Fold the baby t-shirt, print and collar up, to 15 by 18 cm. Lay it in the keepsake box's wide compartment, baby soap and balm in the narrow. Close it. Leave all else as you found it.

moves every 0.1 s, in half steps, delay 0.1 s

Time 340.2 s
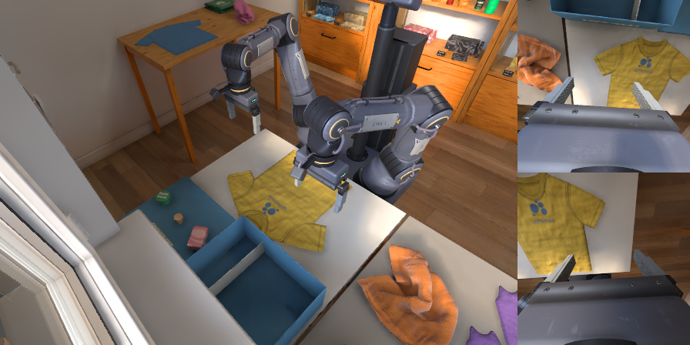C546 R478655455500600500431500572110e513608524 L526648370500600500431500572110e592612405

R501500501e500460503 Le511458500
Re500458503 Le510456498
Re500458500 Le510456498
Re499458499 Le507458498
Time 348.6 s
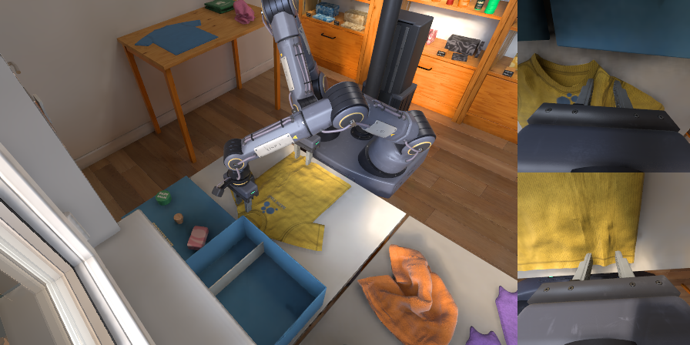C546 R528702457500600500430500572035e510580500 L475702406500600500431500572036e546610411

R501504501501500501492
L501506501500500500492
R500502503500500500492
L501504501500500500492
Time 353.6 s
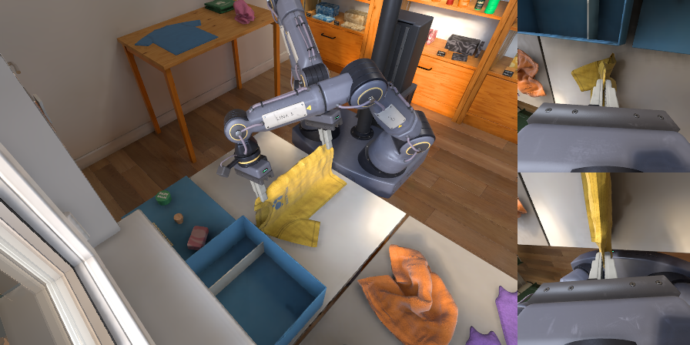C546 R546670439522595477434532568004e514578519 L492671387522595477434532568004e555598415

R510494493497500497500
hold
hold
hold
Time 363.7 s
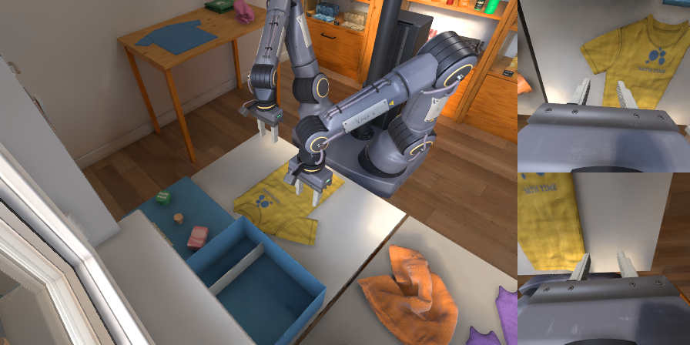C546 R496675459503600497430504572050e513579526 L527673388500600500430500572050e597581407

R473498482 L554502496
R474498481501500501500 L551504496
R476496482503500503500 L545504499
R476496482 L542504499
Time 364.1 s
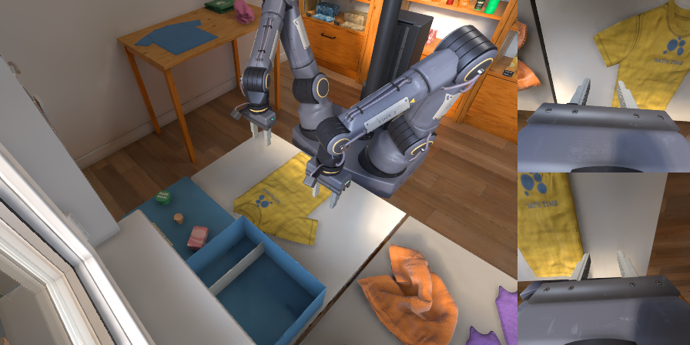C546 R490675456502600498430503572050e510580523 L536673387500600500430500572050e604580408

R480498483500500503500 L538502501
R481498485500500503500 L535502501
R484498488 L531504502
R486498489501500501500 L526504502
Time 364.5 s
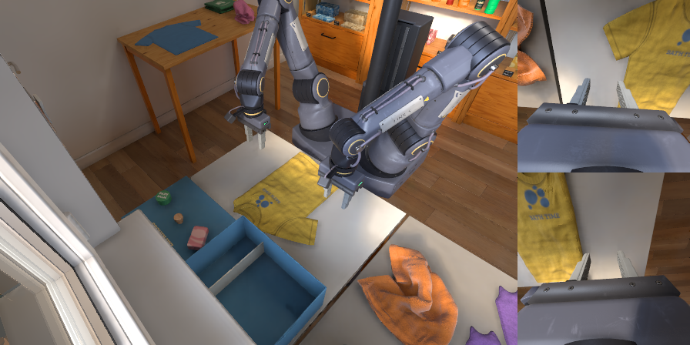C546 R486675452500600499430501572050e507581519 L544674387500600500430500572050e610579410

L516502504
hold
R501498501
L501498501
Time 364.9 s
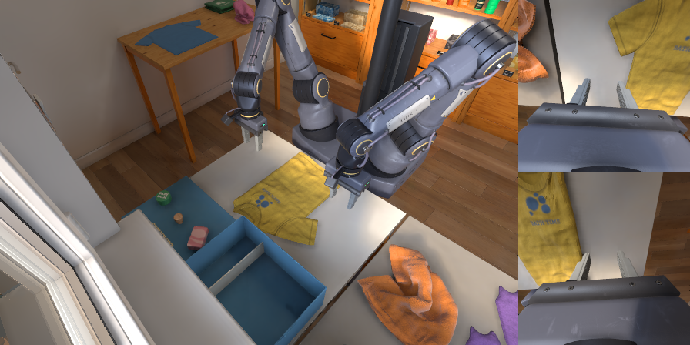C546 R484675450500600500430500572050e505581517 L548675387500600500430500572050e613579411

R501500499 L503498503
R498500487 L506500511
R497500475 L510502524
R495500462 L512504534
R496500455 L513504538
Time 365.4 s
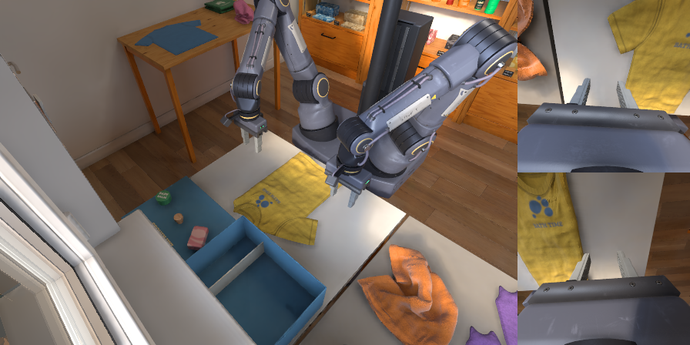C546 R483675447500600500430500572050e504582514 L549675389500600500430500572050e614579412

R495502448 L515506545501502501500
R496504443 L515508548
R497506436 L515510553
R502508435 L514510552
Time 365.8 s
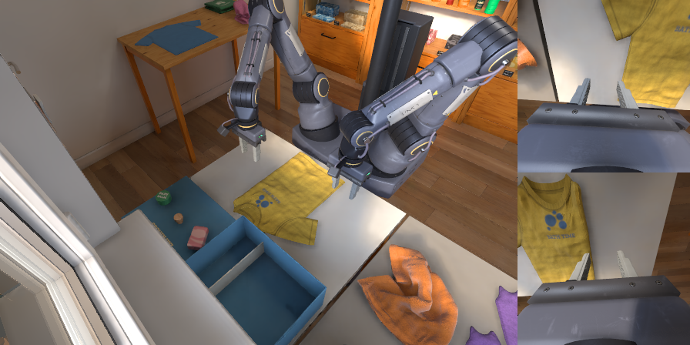C546 R482675437500600500430500572050e499584505 L551677398499600500431499572050e618578414

R504510432 L511512555
R506512431 L509514556
R507514429 L508516558
R513514429 L504516557
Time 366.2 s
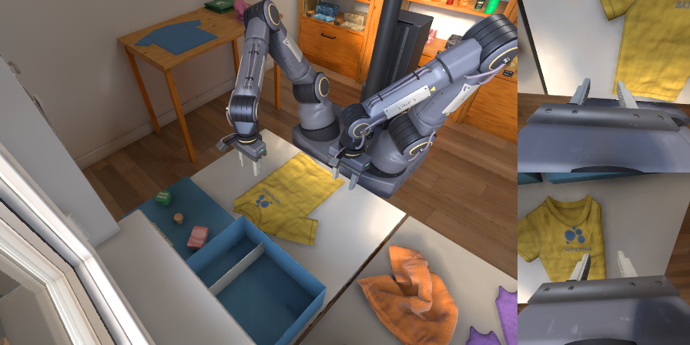C546 R482678422500600500430500572050e496589493 L554680409500600500431500572050e619578415

R516514432 L501518554
R520516430 L497518552
R526520425 L493520557
R531524422 L487518557
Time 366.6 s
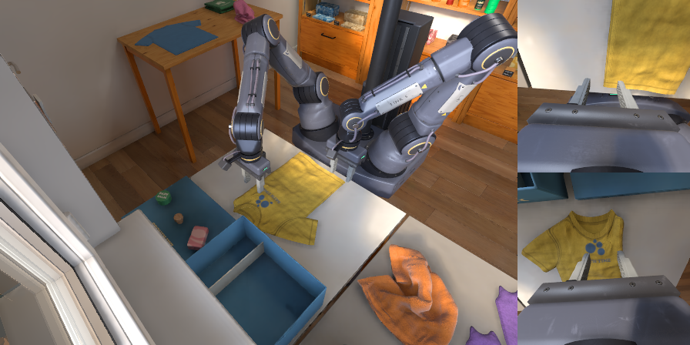C546 R486682405500600501430500572050e495596476 L554684422500600500431500572050e615578416

R537528422 L487520557
R537530430 L485520550
R531532441 L487524543
R521530461 L491524530
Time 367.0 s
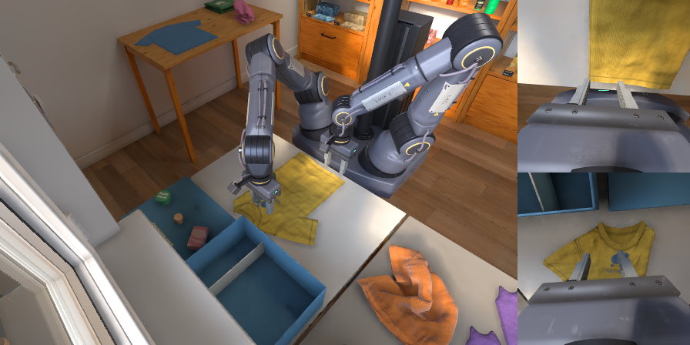C546 R492687391500600501430499572050e498602464 L551688432500600500431500572050e608577416

R512532479 L493526519
R506532491 L497528509
R501532499 L500530503
R501528501 L501528501
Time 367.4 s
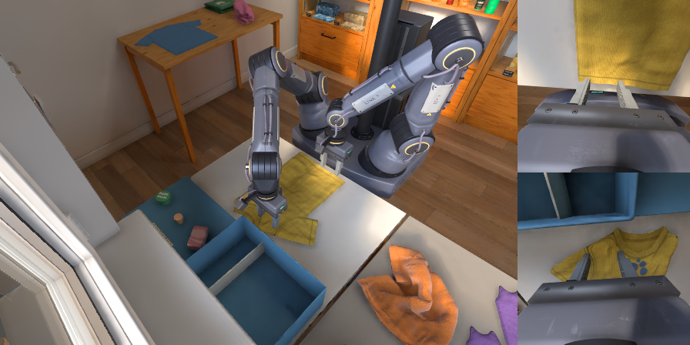C546 R495694385500600500430500572050e499607458 L549694436500600500431499572050e599578417

R501516501 L501518501
hold
R500498503 L501500501500500500500
hold
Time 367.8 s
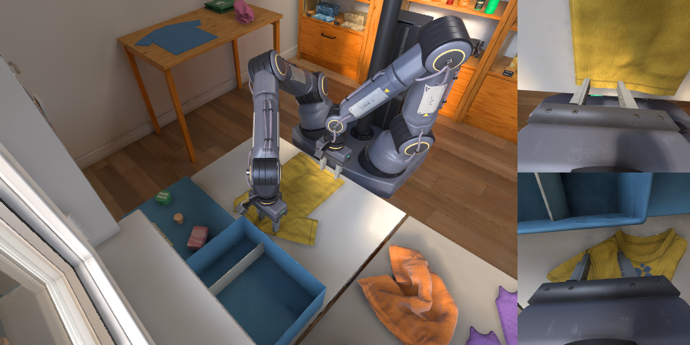C546 R495698385500600500430500572050e499609457 L549698436500600500431499572050e595578417

hold
hold
L499498501
R500498503 L497498503
hold
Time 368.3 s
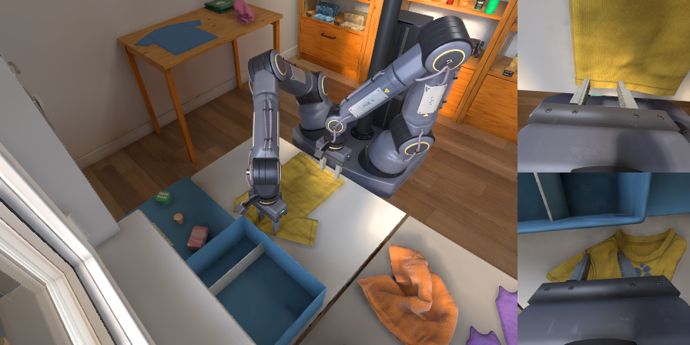C546 R495698385500600500430500572050e499609457 L549698436500600501431499572050e595578417

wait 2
R501500501 L501500501
R501508501500502500500 L501508501
R501516501 L501516501
R501520501 L500520500499500499500
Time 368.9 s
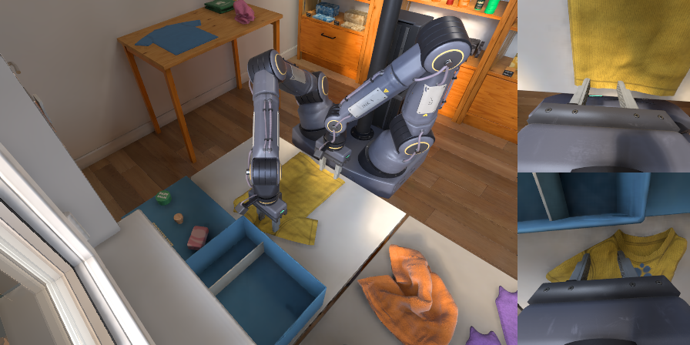C546 R495698385500600500431500572050e499609457 L549698436500600501431499572050e594578417

R501518501 L501518501
R501514501 L501514501
R501510501 L501508501
L501506501
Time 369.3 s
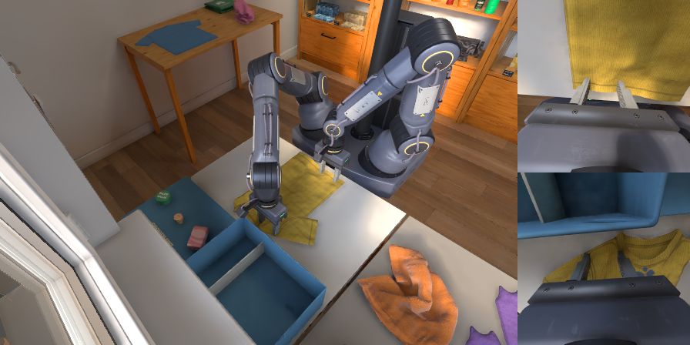C546 R495702385500600500431500572049e498610456 L549702436500600500431500572050e590579417

R501508501
R501506501 L501504501
hold
R501504501 L501502501
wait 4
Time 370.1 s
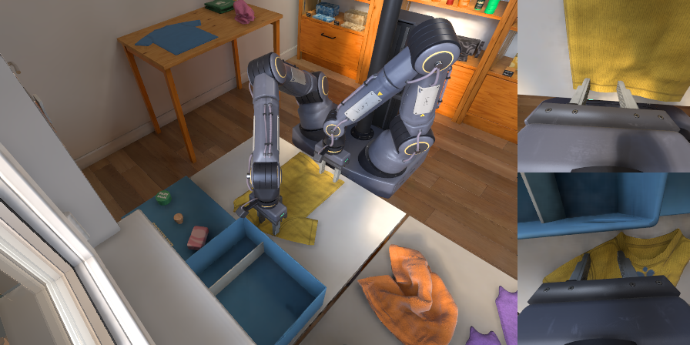C546 R495702385500600500431500572049e498610456 L549702436500600500431500572050e590579417

R500504503499500499492 L500502503500500500492
R497504506 L497504506
R494504509500500500500 L496504507
R493504510 L494502509
R492504511 L493502510
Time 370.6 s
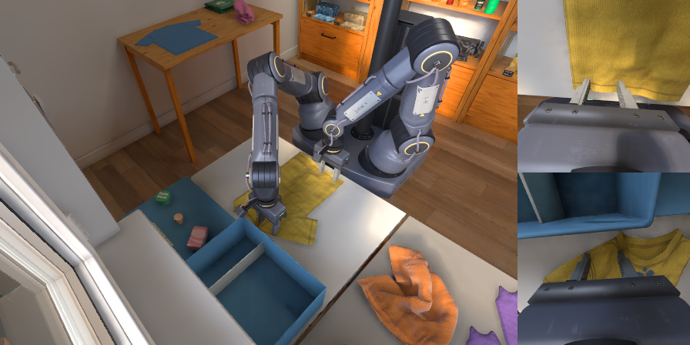C546 R495702385500600500431500572049e498610456 L548702436500600500431500572050e589579417

R495504511500500500492 L493502510500500500492
R495504511 L493504510
R496504510500500500492 L494504509500500500492
R493504510 L494502509
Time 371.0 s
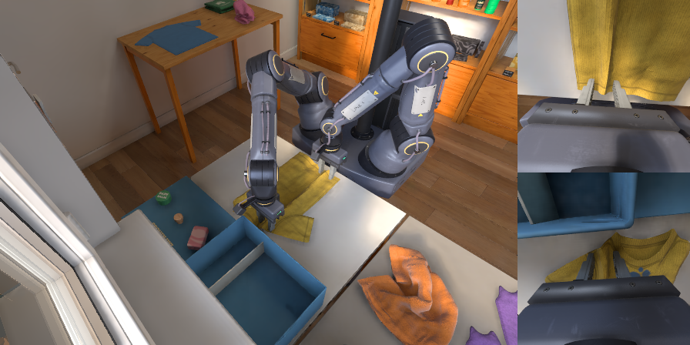C546 R493702387500600500431500573034e497609458 L547702438500600500431500572034e588580418

R493506510500500500492 L494502509500500500492
R494504509 L496504507
R497504506500500500492 L499504504500500500492
hold
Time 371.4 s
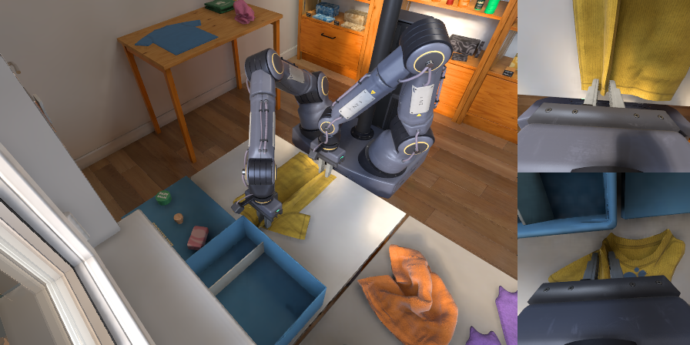C546 R492702388500600499431500573018e497608459 L546702439500600500431500572018e586580419

R500506503500498500496 L501502501500500500496
hold
R501506501500500500497 L501502501500500500497
hold
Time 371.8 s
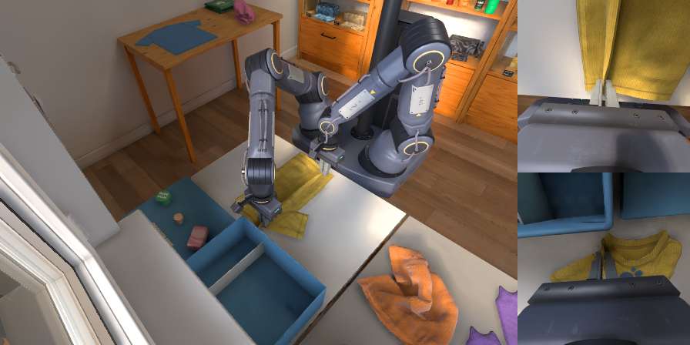C546 R492702389500600499431500572005e496608459 L545702439500600500431500572005e586580419

hold
R500500503 L501496501
R500494503501500501500 L501490501
R499486504503500503500 L500484503501500501500
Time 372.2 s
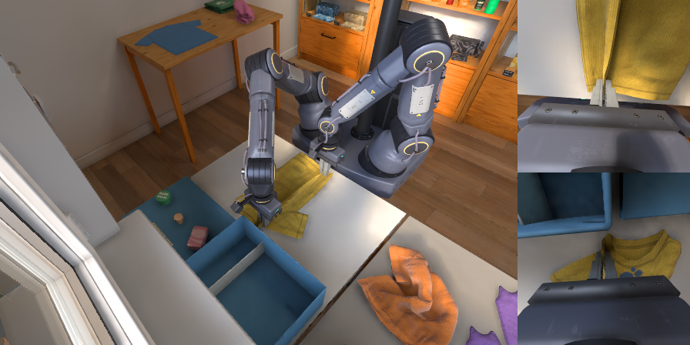C546 R492702389500600500431500572004e496608459 L545701439500600500431500572004e587580419

R499478504 L500478506
R497474506503500503500 L499476507503500503500
R497472506 L497474506
R497472506504498501500 L497472506503500503500
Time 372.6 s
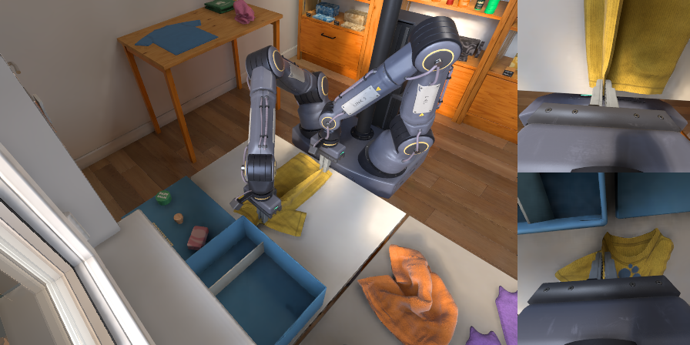C546 R491697389498600502431497573004e497607460 L545697440499600502431498572004e591579418

R496470507504498501500 L496470507503500503500
R494468509504500504500 L494470509503500503500
R493468510504500504500 L493470510504500504500
R490468510504500504500 L492468511504500504500
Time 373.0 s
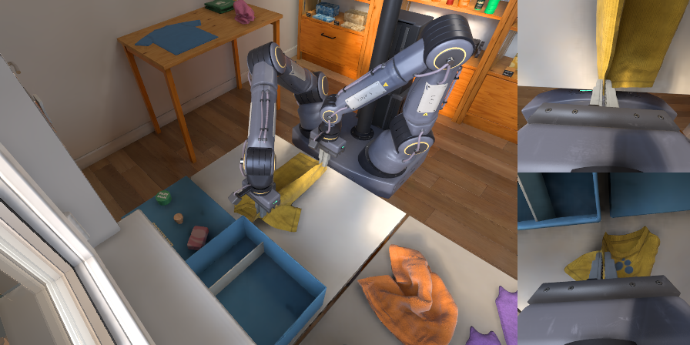C546 R490691391496600504431494572004e499605461 L544691441497600504431495572004e597578418

R488468513504500504500 L490468513504500504500
R488466516506500506500 L488468516506500506500
R486466517506500506500 L486468517506500506500
R486468517506500506500 L485470519506500506500
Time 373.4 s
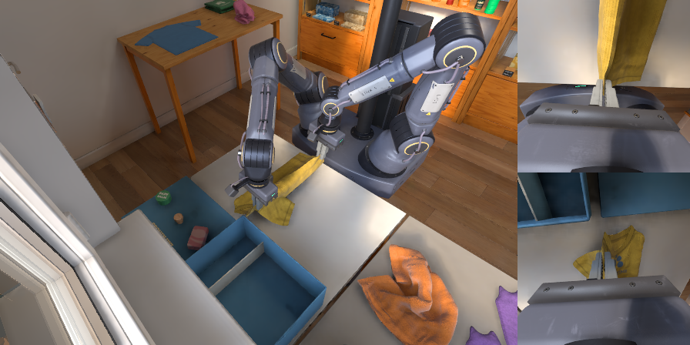C546 R487684393493599508431489572004e500602462 L541684444493599508431490572004e602577417

R485472519506500506500 L485470519506500506500
R485472519506500506500 L483472520506500506500
R483472520506500506500 L482474522506500506500
R481474520506500506500 L482476522506500506500
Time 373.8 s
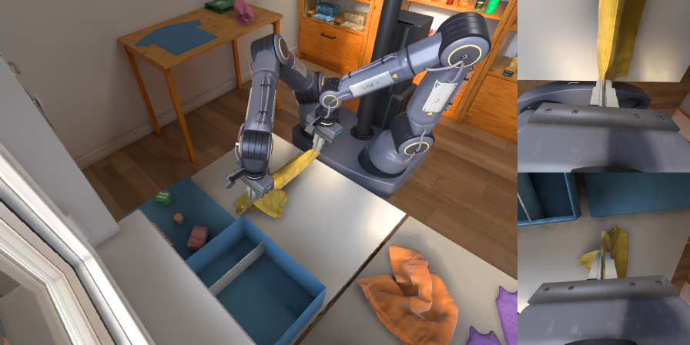C546 R484679397489599512432484571004e501600464 L538678448489599511432484571004e605577417

R479476522507500507500 L482476522507500507500
R481480523507500507500 L482480522507500507500
R482482522507500507500 L482484522507500507500
R483486520507500507500 L482486522506500506500
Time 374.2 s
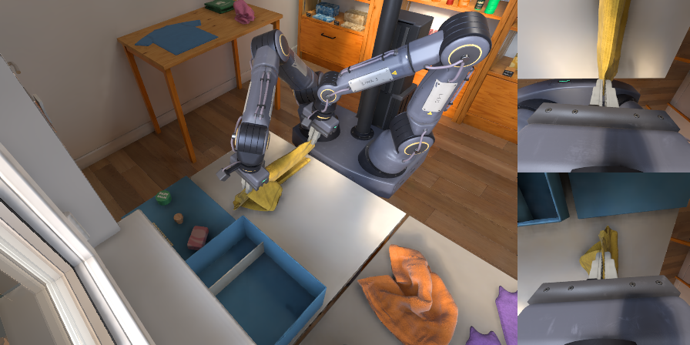C546 R479674401485597517433478570004e501598466 L534674452485598516432478570004e605577418

R483488520507498507500 L482488522506500506500
R485490519506498506500 L485490519506500506500
R485490519506500506500 L486492517507500507500
R488492516 L488494516506500506500
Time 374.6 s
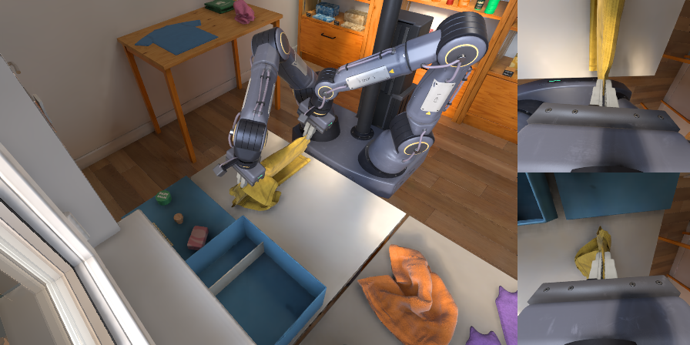C546 R476672405481596521433472569004e502597467 L530671456481596520433473569004e604577418

R490494513503500506500 L490496513504500504500
L494496509
L499498504
hold
